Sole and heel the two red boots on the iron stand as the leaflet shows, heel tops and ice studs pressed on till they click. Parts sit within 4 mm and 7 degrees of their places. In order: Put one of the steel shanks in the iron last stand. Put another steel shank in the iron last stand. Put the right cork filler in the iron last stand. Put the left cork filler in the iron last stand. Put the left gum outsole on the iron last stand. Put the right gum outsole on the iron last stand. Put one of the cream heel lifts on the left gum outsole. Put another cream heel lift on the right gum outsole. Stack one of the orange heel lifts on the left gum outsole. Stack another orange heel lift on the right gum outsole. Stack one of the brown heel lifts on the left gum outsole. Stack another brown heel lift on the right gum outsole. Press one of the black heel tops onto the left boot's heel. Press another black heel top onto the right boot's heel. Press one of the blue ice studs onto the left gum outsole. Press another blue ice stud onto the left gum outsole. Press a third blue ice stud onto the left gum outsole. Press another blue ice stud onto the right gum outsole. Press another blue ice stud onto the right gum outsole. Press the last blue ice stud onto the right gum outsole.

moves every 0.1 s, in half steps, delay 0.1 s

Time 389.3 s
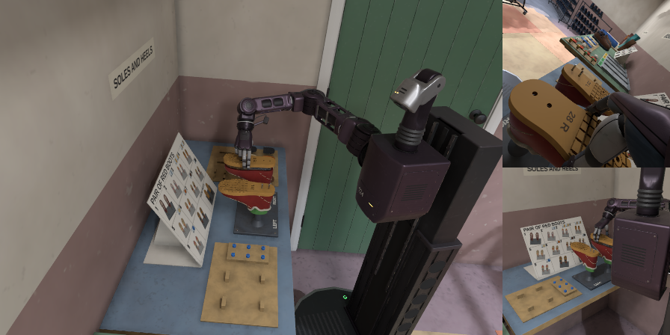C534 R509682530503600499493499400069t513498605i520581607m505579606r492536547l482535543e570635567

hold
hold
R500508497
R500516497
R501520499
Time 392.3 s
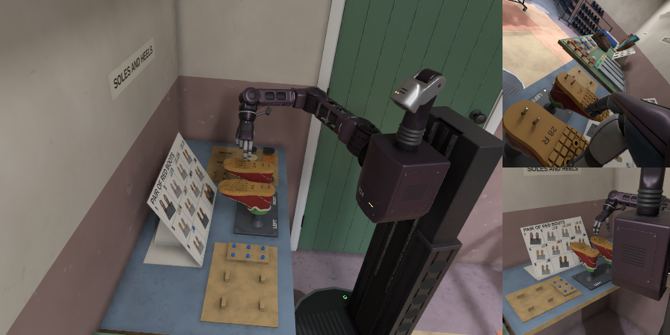C534 R509671530500600500493500400081t513492604i520586605m505586606r492534552l482533547e572634568

R501500499
Rl500500501 B500499499
Rl500500501 B499496491
Ri500501500l500500501 B497490477
Rl501499502 B495483461
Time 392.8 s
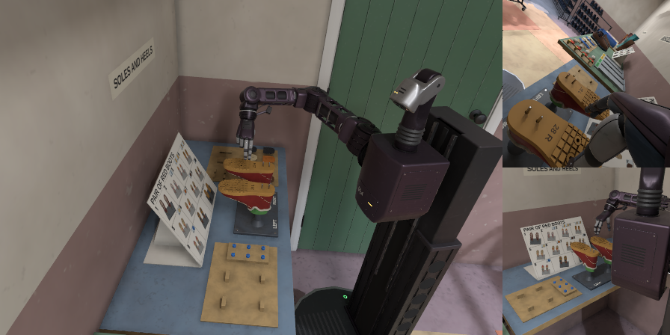C534 R510671533500600500491500400081t513492604i520586605m505586606r492534555l481533548e573634569

B493477447
Rl501500501 B491473438
B491472433
B491472433
B491473437
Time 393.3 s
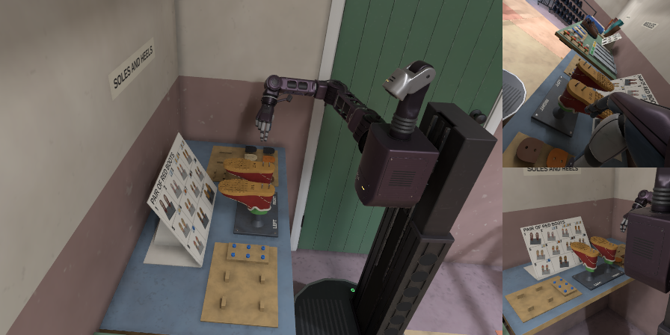C534 R531671572500600500470500405081t513492604i520586605m505586606r492534555l482533550e597634591

B492477447
B495482459
B497489473
hold
hold
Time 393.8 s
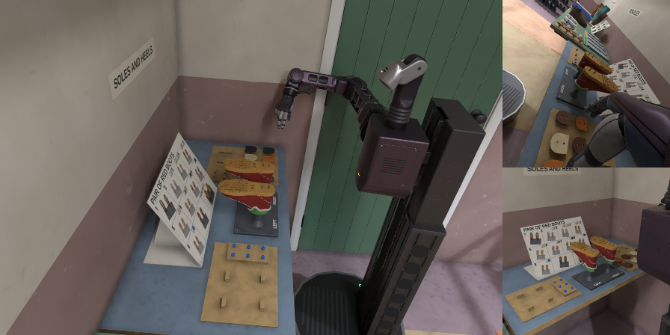C534 R551672596500600499455500411081t513492604i520586605m505586606r492534555l482533550e624634606

hold
hold
hold
R503502497
hold
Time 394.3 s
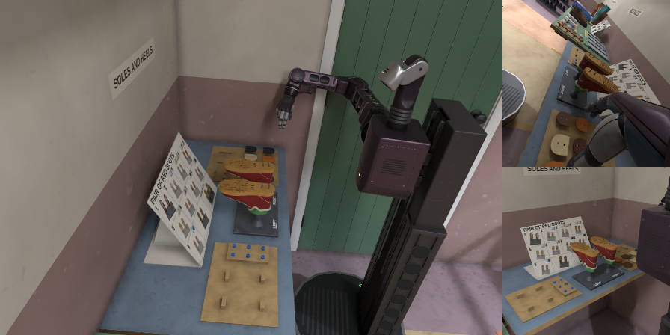C534 R551671595500600500455500410081t513492604i520586605m505586606r492534555l482533550e625634606

hold
hold
R497518494500510500500t500506500i500496500m500496499
R491534490500520500500i500496500
R486544488500528500500t500505500i500497500m500496500
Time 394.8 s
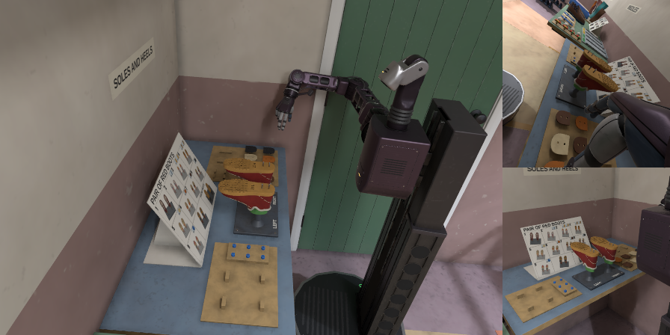C534 R550674595500600500451500413076t513495605i520583606m505584605r492534555l482533550e625634606

R485546489501536501500i500501499m500497500
R485548489501538501500i501503498
R486546488500538500500i501504498
R486546488500538500500t500504501i500506498m500499500
R484548488501538501500t500509501i500504499m500496500r500500498l500500499
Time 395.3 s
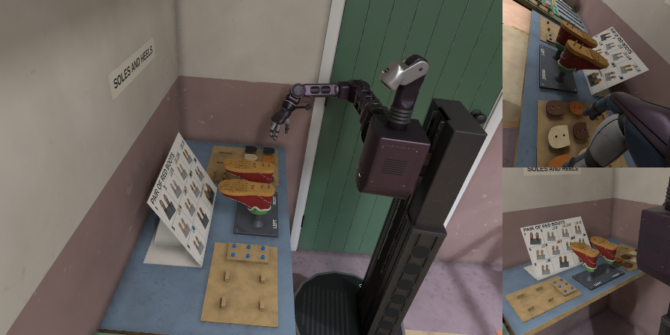C534 R545686593501600500425501434069t513498604i520579607m505581605r492534555l482533550e628636606

R484548488500538503500t500499500i500503498m500500501r500501500l500500501
R485548487500538503500i500502498m500501500r500500501l500500501
R486546488501538501500i500502498r500500501l500500501
R485548489500538500500
R484548488500538500500i501503498
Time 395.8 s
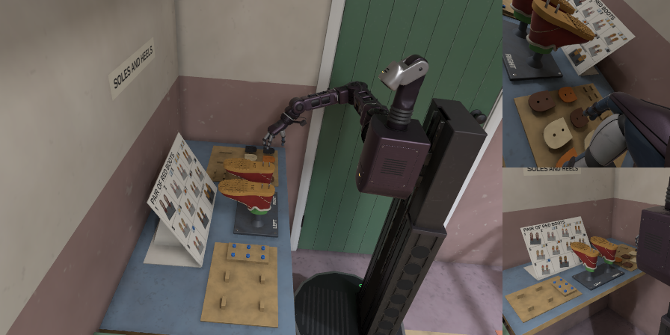C534 R540699591500600500407500464069t513498605i519579607m505580605r492534556l482533550e627638606

R485548487500538500500t500501500i501505498
R485546487501538501500t500508501m500496500r500500499l500500499
R485546487501538501500t500516501i500501500m500492500r500500497l500500498
R486542488500532500500t501521500i500496501m500490500
R488536490500524500500t500493499i500503498m500504500r500500501l500500501e465506497
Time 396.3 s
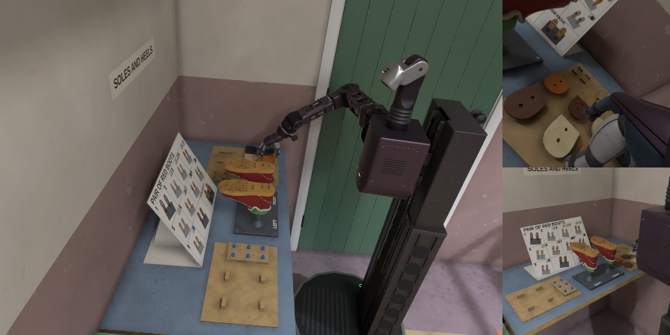C534 R536712588500600500400500499057t513508605i520580607m505575605r492534554l482533549e620641606

R495522491501514501500i500504498m500507500r500500502
Ri500505498
Ri500504498
R503500497i501504498
R503504497i501504498
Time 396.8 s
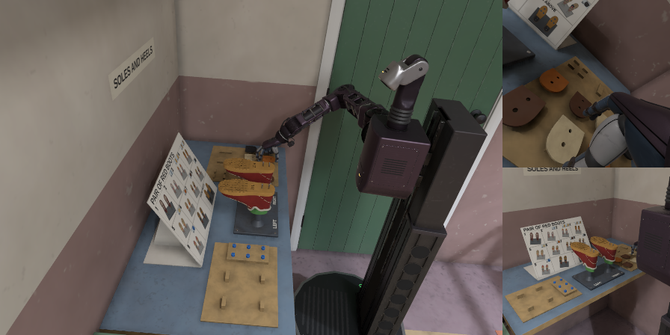C534 R534716588499600500400499507069t513498604i519579607m505580605r492534555l482533550e615642605

R503518492i501503498
R503532486499500499500i500503498
R503536489i500503498
R503534494i500504498
R503524497i500504498
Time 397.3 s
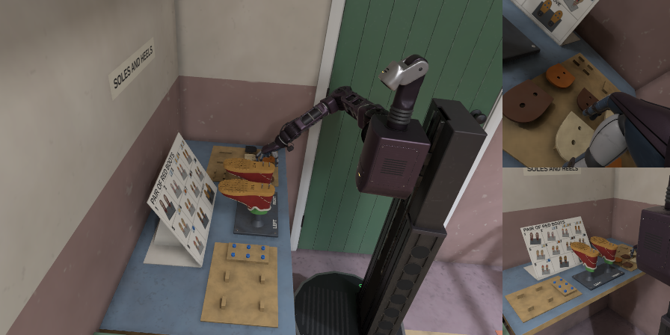C534 R534722586500600500400500507069t513498604i520579607m505581605r492534555l482533550e613644605

R503514497i500504498
R502508496i500504498
Ri501503498
Ri501503498
Rt500506500i500503498m500495500
Ri500503498
